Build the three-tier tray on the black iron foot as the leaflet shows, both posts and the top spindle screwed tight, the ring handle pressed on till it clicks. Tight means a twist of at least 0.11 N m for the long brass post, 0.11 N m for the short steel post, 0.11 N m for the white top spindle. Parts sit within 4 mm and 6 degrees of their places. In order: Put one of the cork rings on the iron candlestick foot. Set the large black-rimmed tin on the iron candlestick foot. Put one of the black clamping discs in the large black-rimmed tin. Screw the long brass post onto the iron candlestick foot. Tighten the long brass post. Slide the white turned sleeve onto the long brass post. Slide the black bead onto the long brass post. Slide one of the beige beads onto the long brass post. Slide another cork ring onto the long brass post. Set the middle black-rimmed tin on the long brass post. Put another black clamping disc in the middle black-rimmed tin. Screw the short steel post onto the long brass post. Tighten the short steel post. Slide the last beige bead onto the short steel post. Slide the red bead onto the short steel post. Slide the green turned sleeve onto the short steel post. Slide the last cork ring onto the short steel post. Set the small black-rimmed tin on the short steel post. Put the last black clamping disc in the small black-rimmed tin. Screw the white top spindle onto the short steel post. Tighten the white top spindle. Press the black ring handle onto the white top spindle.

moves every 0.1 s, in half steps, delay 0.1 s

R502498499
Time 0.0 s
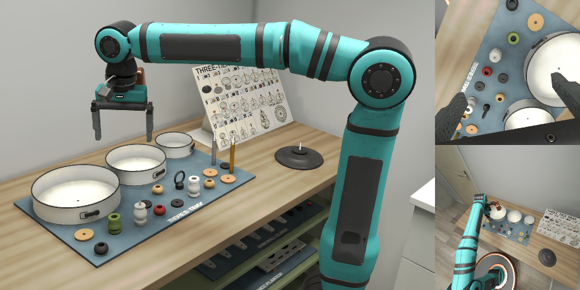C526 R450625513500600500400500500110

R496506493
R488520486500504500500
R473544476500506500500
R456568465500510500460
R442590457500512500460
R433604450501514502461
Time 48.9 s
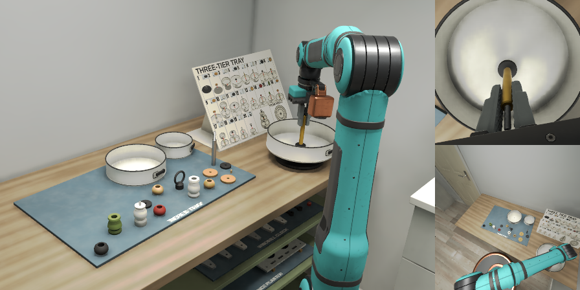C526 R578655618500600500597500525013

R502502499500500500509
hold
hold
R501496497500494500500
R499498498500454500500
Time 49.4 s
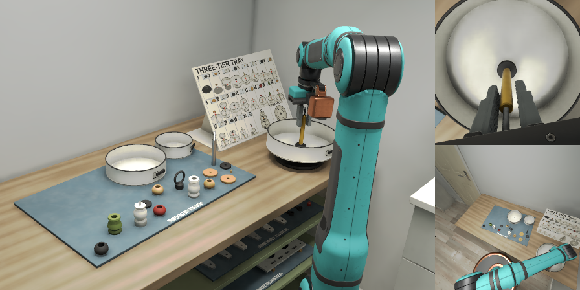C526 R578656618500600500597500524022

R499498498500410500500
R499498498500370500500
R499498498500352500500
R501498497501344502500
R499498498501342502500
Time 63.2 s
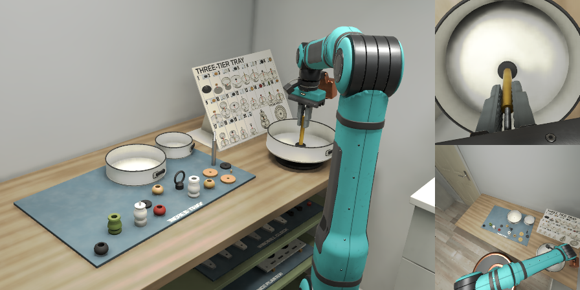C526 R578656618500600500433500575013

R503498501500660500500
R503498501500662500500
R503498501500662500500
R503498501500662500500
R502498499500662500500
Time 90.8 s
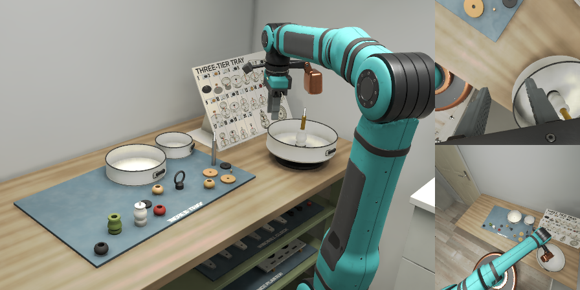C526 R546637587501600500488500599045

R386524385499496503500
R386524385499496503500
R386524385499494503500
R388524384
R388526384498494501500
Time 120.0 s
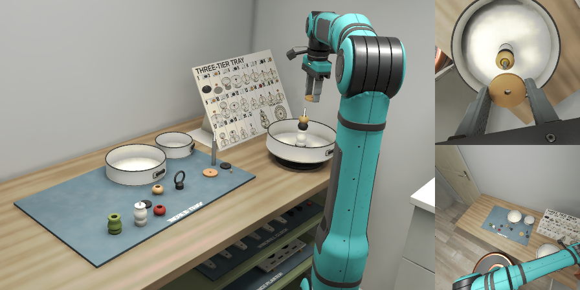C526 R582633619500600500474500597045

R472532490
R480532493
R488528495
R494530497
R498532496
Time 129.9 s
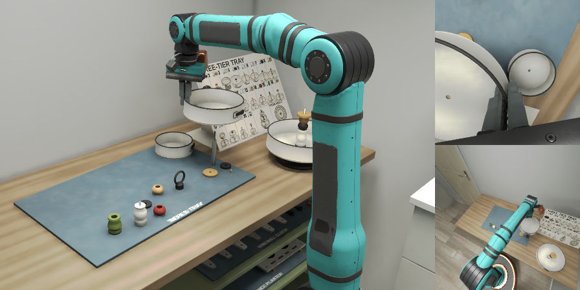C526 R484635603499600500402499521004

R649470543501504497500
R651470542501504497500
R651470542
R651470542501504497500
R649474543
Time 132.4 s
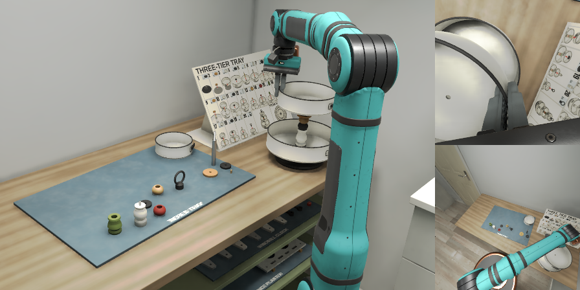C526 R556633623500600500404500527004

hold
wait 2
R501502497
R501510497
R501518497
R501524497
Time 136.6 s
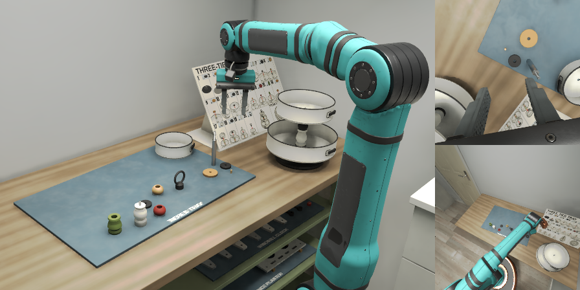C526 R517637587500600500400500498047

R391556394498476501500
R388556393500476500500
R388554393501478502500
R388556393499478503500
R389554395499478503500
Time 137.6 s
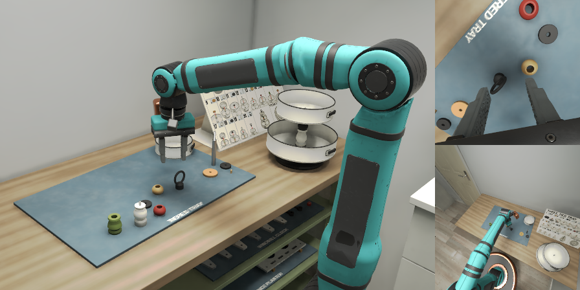C526 R474658548501600501405501468047

R415576417499482503500
R434568434498486501500
R451554452499490503500
R468536467498494501500
R482520480
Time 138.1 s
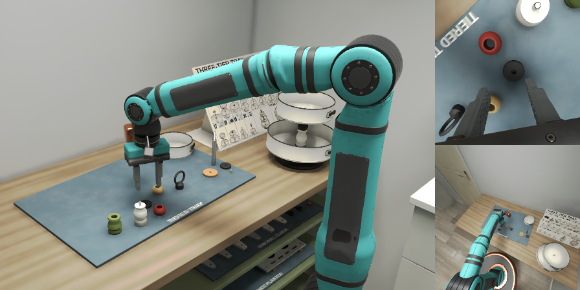C526 R460671535501600500409501459047

R492508490
hold
hold
hold
R502508499
R502520499
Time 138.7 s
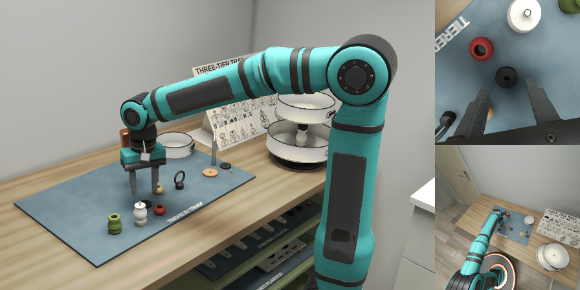C526 R458673533500600500409500458047

R504538498
R504548498
R504550498
R502542499
R502528499
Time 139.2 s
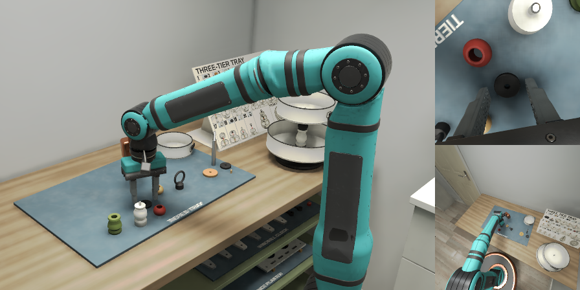C526 R458681533501600500409500458047

hold
hold
hold
hold
R502498499501500502460
R502496499501500502460
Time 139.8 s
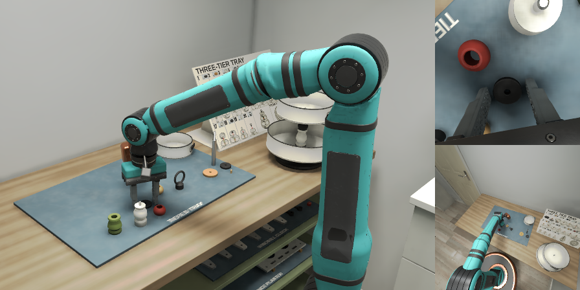C526 R459684533500600500409500458047

R502496499501500502460
hold
R502494499
R504478500500498500500
R509456504
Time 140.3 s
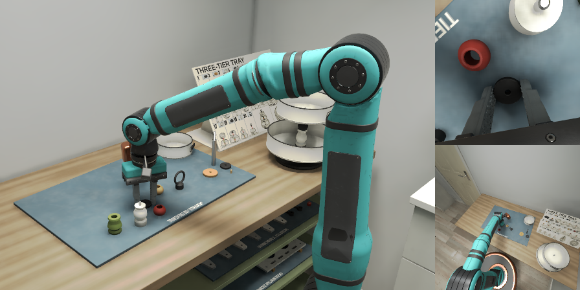C526 R459683533500600500409500458034

R521426513500496500500
R534402525500494500500
R556390540500490500500
R575390552500488500500
R594402567502484499500
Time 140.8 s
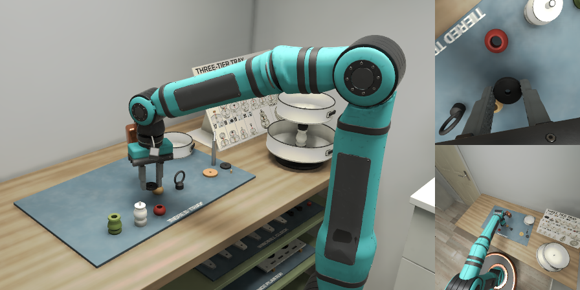C526 R464669537499600500411499454034

R607416578502482499500
R615428585501480497500
R619434587501480497500
R622438588501480497500
R623438590502478499500
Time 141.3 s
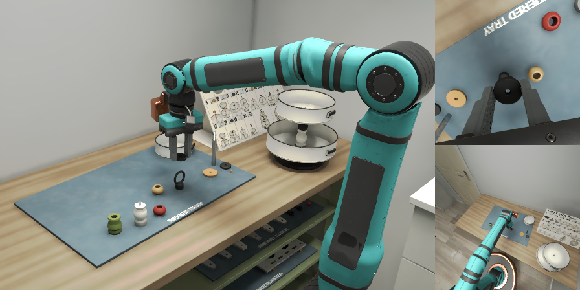C526 R484654552500600499417499444034

R623438590502478499500
R623440590502478499500
R623440590502480499500
R623440590502480499500
R623440590501480497500
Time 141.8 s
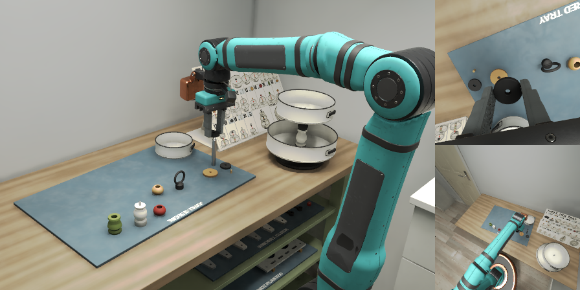C526 R506643569499600500425499433034

R623440590501478497500
R623440590501478497500
R623440590501478497500
R623440590502480499500
R624440592502480499500
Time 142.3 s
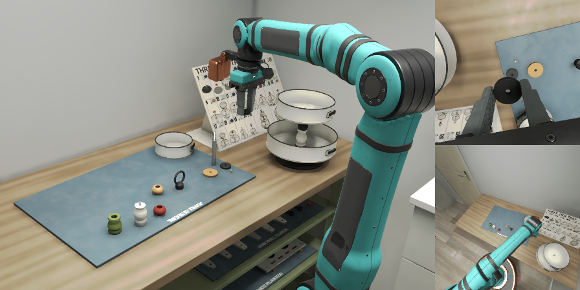C526 R529632586499600500435499424034

R624446592502478499500
R626452592501478497500
R627468594501478497500
R627482594501478497500
R621498591501480497500
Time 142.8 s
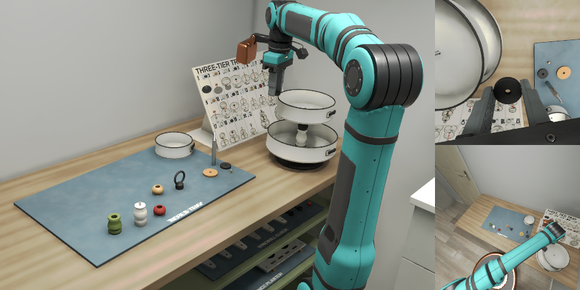C526 R552623603499600500446500416034

R609510581501482497500
R592532568501484497500
R573552553500488500500
R553556537500490500500
R535550526
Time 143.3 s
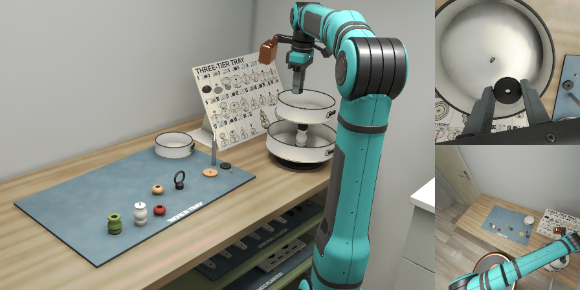C526 R571627617500600500456500410034

R521532513
hold
hold
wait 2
R511508494
R522520490501500497500
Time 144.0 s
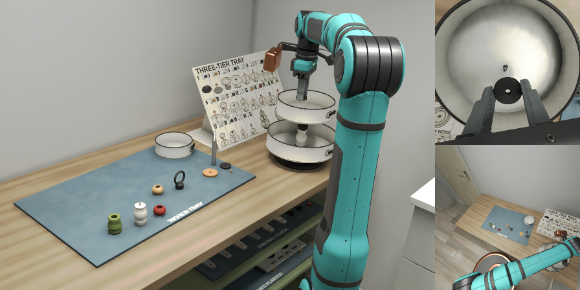C526 R574633619500600500458500409034

R527530487
R523534487
R513534491
R506530494
R503532496
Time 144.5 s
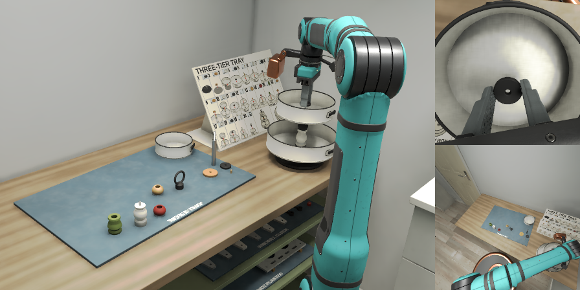C526 R578638618501600500458500409034

R501532497
R502526499
hold
hold
hold
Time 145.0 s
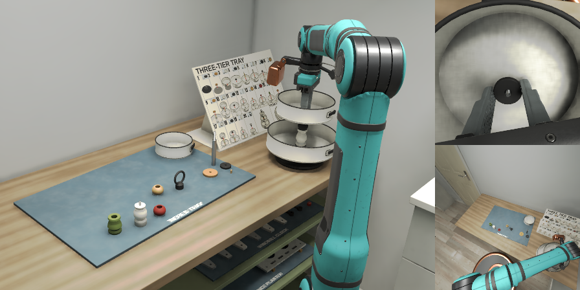C526 R578643618501600500458500409034

hold
R499498498500500500513
hold
hold
hold
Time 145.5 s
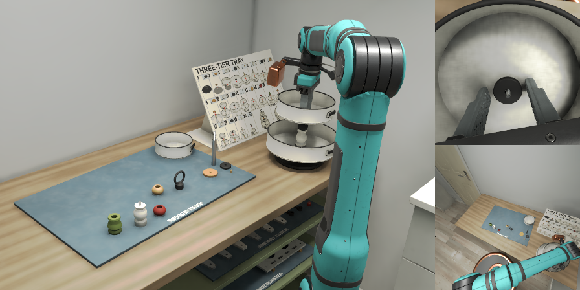C526 R578644618501600500458500409047

R499494498
R498476496500498500500
R493454495500496500500
R476424490500490500500
R456402486500484500500
R436396479500478500500
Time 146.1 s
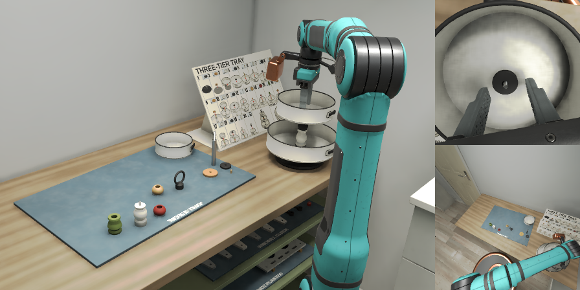C526 R577637617501600500460500408047

R418406472500472500500
R397434468498466501500
R380462461498460501481
R368494459499456503500
R362518457501454502500
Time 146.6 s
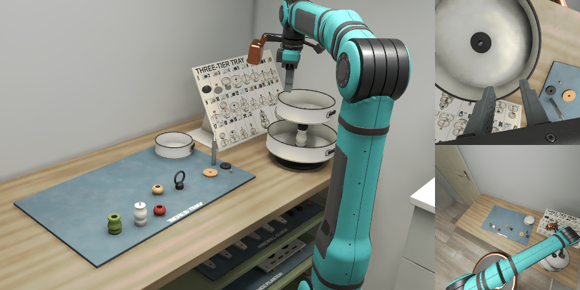C526 R559623612501600500479500402028

R361542456501452502500
R361560456499452503500
R362570457499452503500
R362576457499452503500
R362578457499452503500
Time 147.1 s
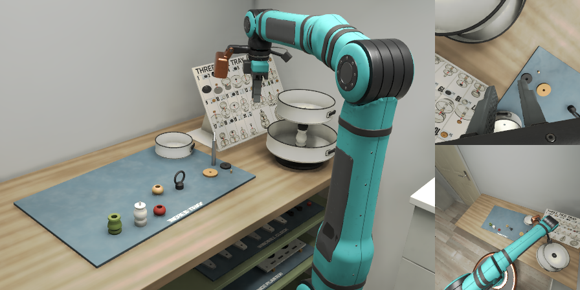C526 R533632605501600500510500401028

R366578455499454503500
R377576460499458503500
R396570464499464503500
R424560474501474502500
R451550481501482502500
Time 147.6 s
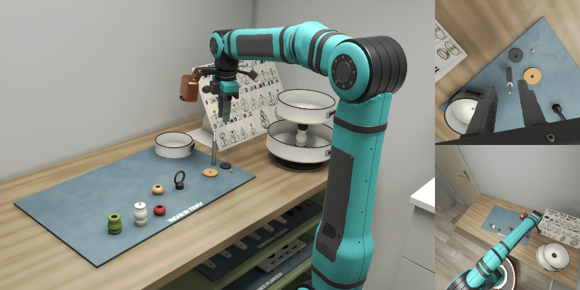C526 R510646598501600500537500407028

R475534491
hold
hold
R501500497498500501500
hold
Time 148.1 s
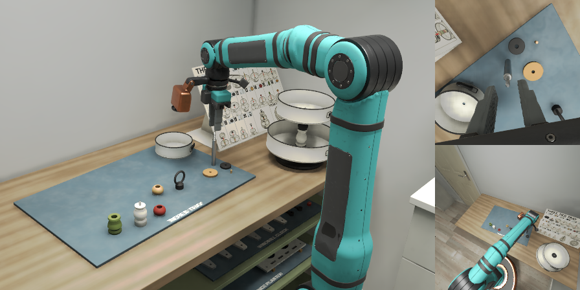C526 R505652597500600501543500410028

hold
R501510497
R502522499
R502544499
R504560498
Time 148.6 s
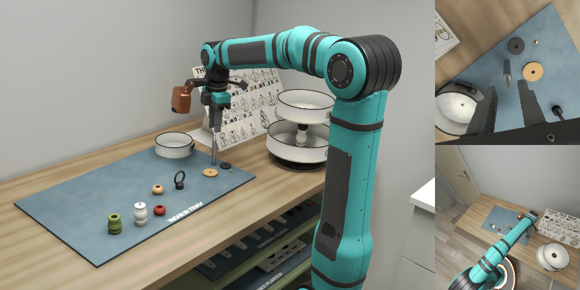C526 R505654597500600500543500410028

R502570499
R503572496
R501564497
R501550497
R502532499
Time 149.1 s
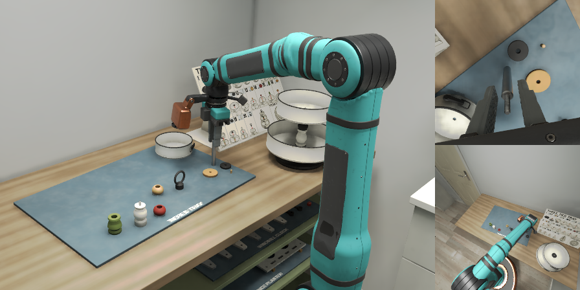C526 R505666596500600500543500409028

hold
hold
hold
hold
R501498497500500500472
hold
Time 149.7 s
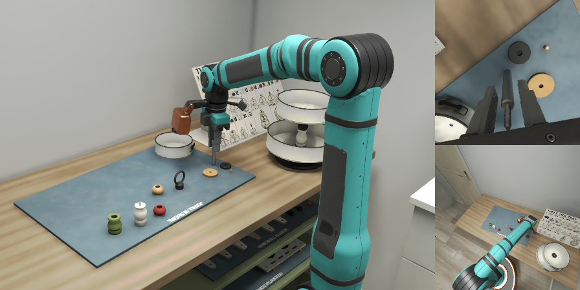C526 R505670597500600500543500409028

hold
hold
R504494498
R504476498
R509454500500498500500
R525424504500492500500
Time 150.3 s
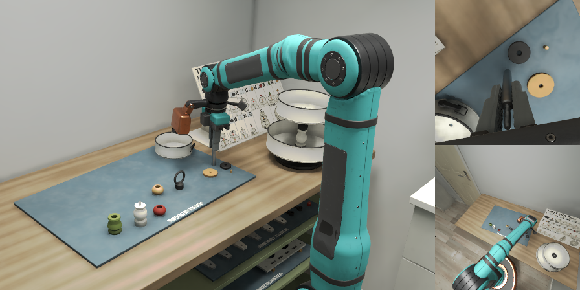C526 R505669597500600500543500410013

R547402511500484500500
R571386518500476500500
R590378521500470500500
R600376524502466499500
R605376524502464499500
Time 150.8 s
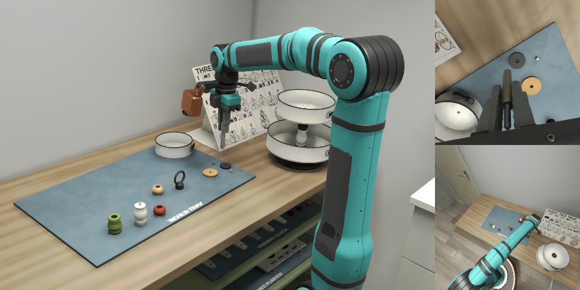C526 R514653599499600500552500414013

R606376526501464497500
R606374526499464498500
R606376526499464498500
R606376526499464498500
R605378524502464499500
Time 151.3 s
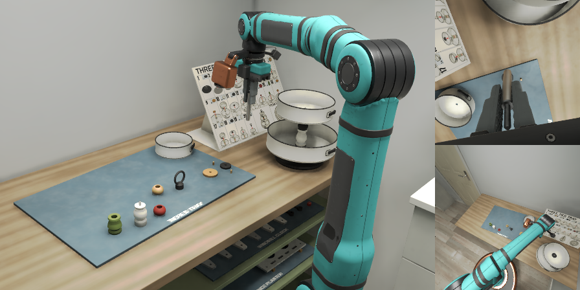C526 R533630604499600500570500429013

R602386523502466499500
R605410524502466499500
R609440527501464497500
R617478529499460498500
R619510530499458498500
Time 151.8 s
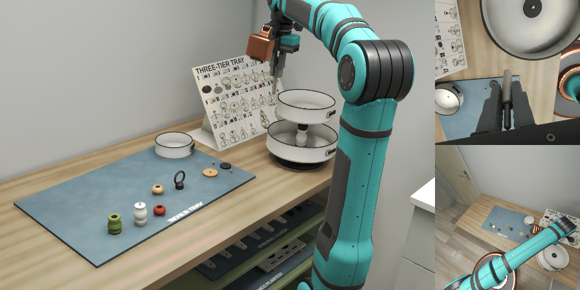C526 R552610608499600500585501447013

R616536527499460498500
R605550524501466497500
R584548520501472497500
R561540514501480497500
R537524509
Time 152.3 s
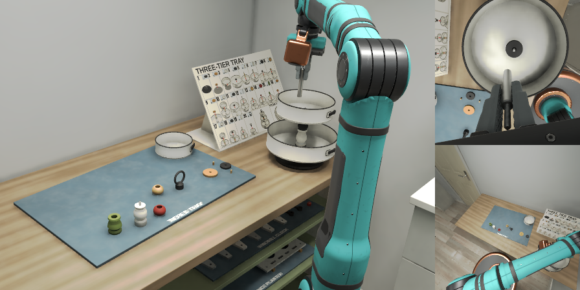C526 R573615614499600500595500469013

hold
R507504501500498500500
hold
R501498497
hold
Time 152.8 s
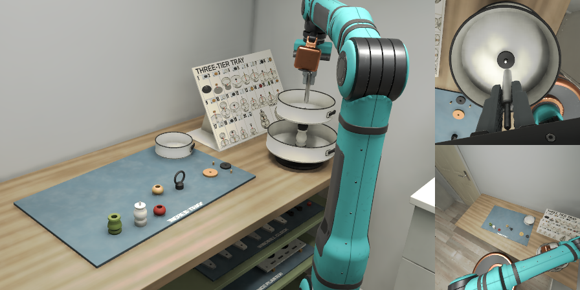C526 R577619615500600500597500474013

R499498498
R501506506
R503516514
R504526516
R503530514
R502528508
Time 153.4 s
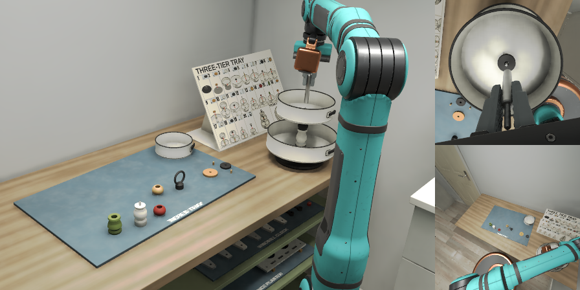C526 R578621616500600500597500474013

R502524504
R501522502
R500520500
R499514498
hold
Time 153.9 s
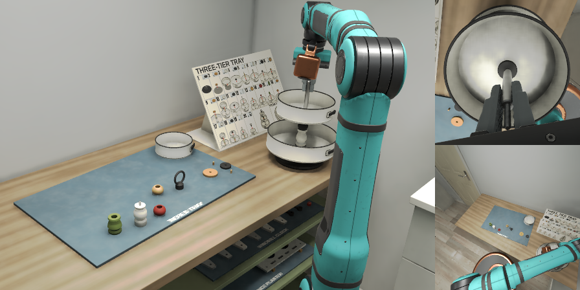C526 R578626618500600500597500474013

R501502497
hold
hold
R501502497500546500500
R499502498500592500500
R499502498500632500500
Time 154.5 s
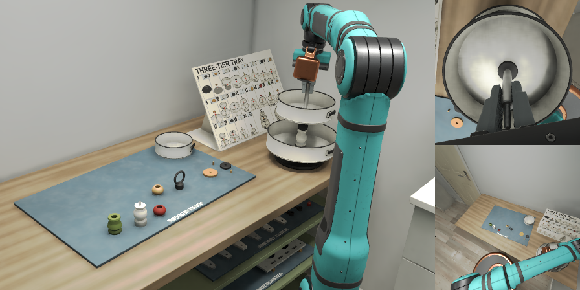C526 R578627618500600500596500472013

R499502498500650500500
R499502498500656500500
R500502500500658500500
R500502500500658500500
R500502500500658500500
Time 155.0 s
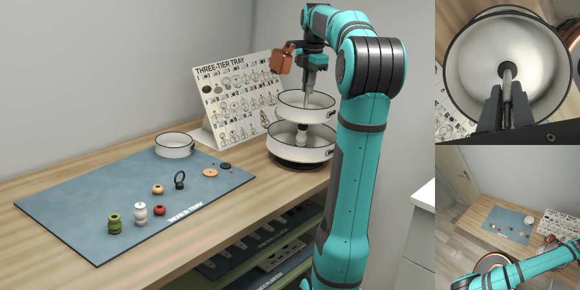C526 R578627618500600500536500407013

R500502500500660500500
R500502500500660500500
R500502500500660500500
R500502500500658500500
R500502500500658500500
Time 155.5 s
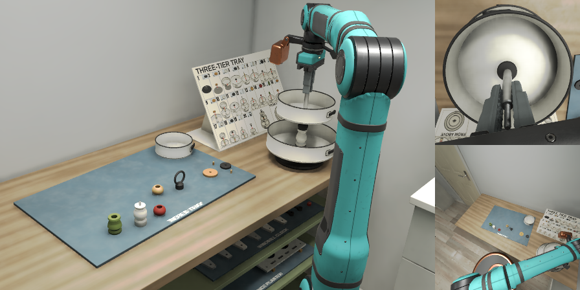C526 R578627618500600500438500421013

R502502499500658500500
R502502499500660500500
R502502499500660500500
R502502499500660500500
R502502499500660500500
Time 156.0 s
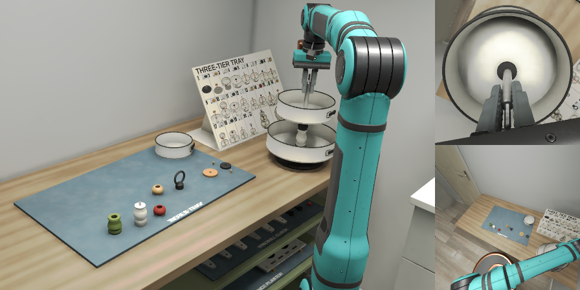C526 R578627618500600500401500512013

R502502499500658500500
R502502499500658500500
R502502499500658500500
R502502499500660500500
R502502499500660500500
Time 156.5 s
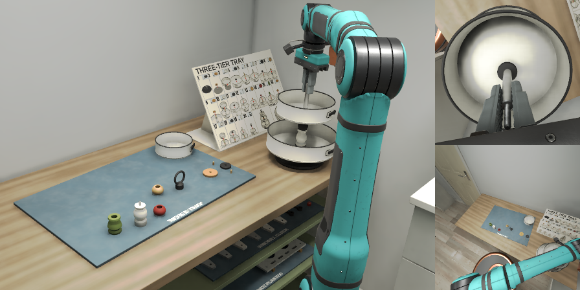C526 R578627618500600500459500591013

R502502499500660500500
R501502497500660500500
R501502497500660500500
R501502497500658500500
R501502497500652500500
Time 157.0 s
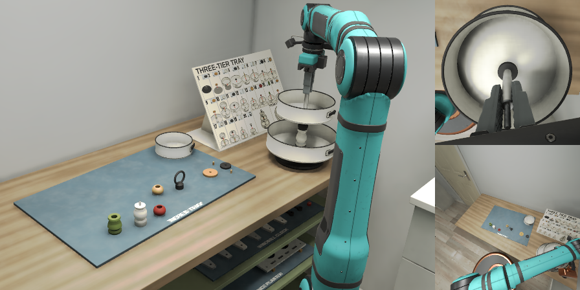C526 R578627618500600500558500582013

R501502497500612500500
R501502497500568500500
hold
hold
hold
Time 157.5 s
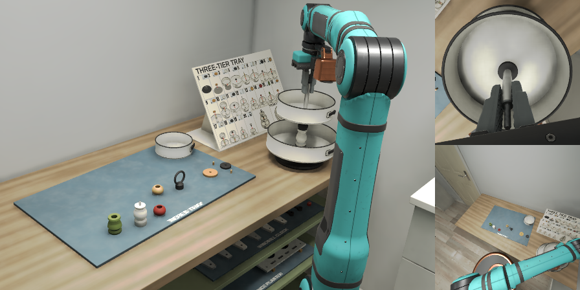C526 R578627618500600500596500526013

R501500497500502500500
hold
R501502497500500500510
hold
R501502497500500500500
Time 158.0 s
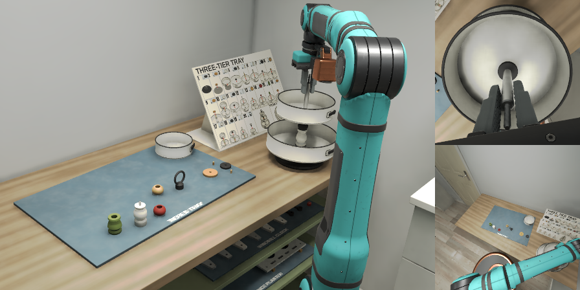C526 R578627618500600500597500525023

R501498497
R501496497500494500500
R501496497500454500500
R500498500500410500500
R500498500500370500500
R500498500500352500500
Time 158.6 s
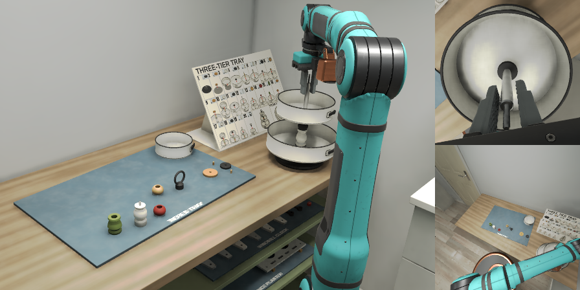C526 R578627618500600500591500540023

R499498498500344500500
R501498497500342500500
R501498497500340500500
R501498497500340500500
R499498498501342502500
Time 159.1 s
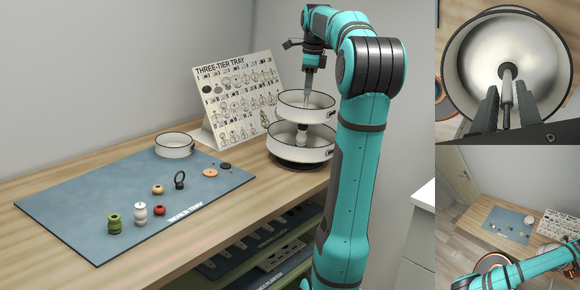C526 R578627618500600499516501599023

R499498498501342502500
R499498498503342501500
R501496497503340501500
R501496497503340501500
R501496497500342500500
